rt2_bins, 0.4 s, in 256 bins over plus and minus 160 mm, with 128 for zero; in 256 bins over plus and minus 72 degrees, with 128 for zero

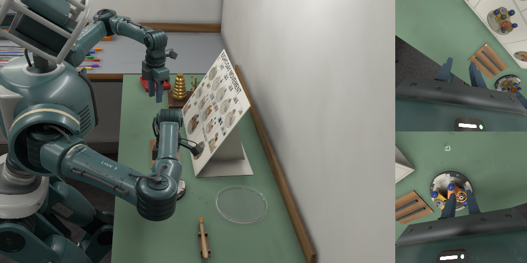R 358 -132 66, 0 0 -100, -30 -95 0, 25. L 362 235 147, 0 0 -100, 41 -91 0, 40. Base. Camera 201 -1179 935, 18 82 -55, 98 -19 5

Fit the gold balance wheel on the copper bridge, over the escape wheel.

0 128 128 121 128 128 128 221 128 128 128 128 128 128 163 128 128 128
